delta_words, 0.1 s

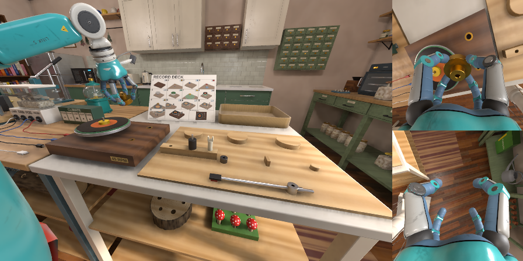R 533 -54 -67, 40 87 28, 36 13 -92, 76, tips 0 -45 123, 44 0 123, 0 44 123, -45 0 123. L -262 78 483, 4 94 35, 98 -11 17, 46, tips 0 29 123, 29 0 123, 0 -31 123, -30 0 123. Base. Head 40 23. Camera 267, 0 39 92, 100 0 0

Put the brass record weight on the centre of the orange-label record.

R right 0 close 1t500500500i500500500m500500500r500500500 L left 52 up 1 near 5 tipnear 8 ccw 8 tipright 1 close 14t500487495i482499494m498520493r519499493 B500500500 E500500
